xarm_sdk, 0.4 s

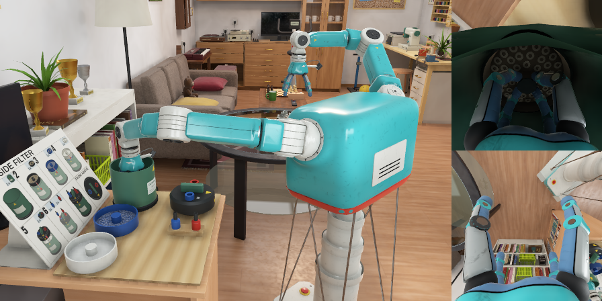R 427 -208 320, 0 0 -100, 0 100 0, 126, tips 0 -73 123, 72 0 123, 0 72 123, -72 0 123. L 524 537 67, 0 1 -100, -70 -71 0, 25, tips 0 19 123, 19 0 122, 0 -19 123, -20 0 123. Base. Camera -588 1041 685, 71 -59 -38, -64 -77 0
right.set_servo_cartesian([427.3, -208.2, 319.7, 180.0, -0.1, -180.0])
right.set_gripper_position(850)
right.move_thumb(0.0, -72.6, 123.2)
right.move_index(72.4, 0.0, 123.3)
right.move_middle(0.0, 72.4, 123.3)
right.move_ring(-72.4, 0.0, 123.3)
left.set_servo_cartesian([524.4, 537.4, 67.4, -179.7, 0.2, -44.8])
left.set_gripper_position(170)
left.move_thumb(0.0, 19.4, 122.8)
left.move_index(19.0, 0.0, 122.3)
left.move_middle(0.0, -19.2, 122.7)
left.move_ring(-19.7, 0.0, 123.4)
base.move(0.0, 0.0, 0.0)

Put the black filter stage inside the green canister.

right.set_servo_cartesian([427.4, -208.1, 319.7, 180.0, -0.1, -180.0])
right.move_middle(0.0, 72.3, 123.3)
left.set_servo_cartesian([524.0, 537.5, 67.9, -179.7, 0.2, -44.8])
left.set_gripper_position(232)
left.move_thumb(0.0, 24.5, 122.3)
left.move_index(24.1, 0.0, 121.9)
left.move_middle(0.0, -24.4, 122.4)
left.move_ring(-24.9, 0.0, 123.0)
